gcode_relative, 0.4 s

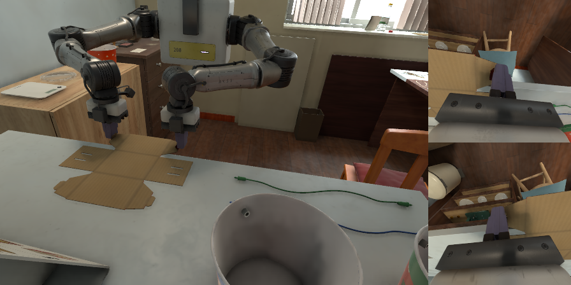R 604 -110 874, 1 -3 -100, 1 100 -3, 0. L 604 111 875, 1 3 -100, 1 100 3, 0. Base. Camera 1188 298 1250, -84 -14 -52, -19 98 5

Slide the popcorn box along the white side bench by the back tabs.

T1 G91 G1 X-35.3 Y-0.4 Z-0.1 A-0.2 B0.1 C0.4 S0.8
T2 G91 G1 X-35.2 Y0.5 Z0.1 A0.0 B0.1 C0.5 S0.0
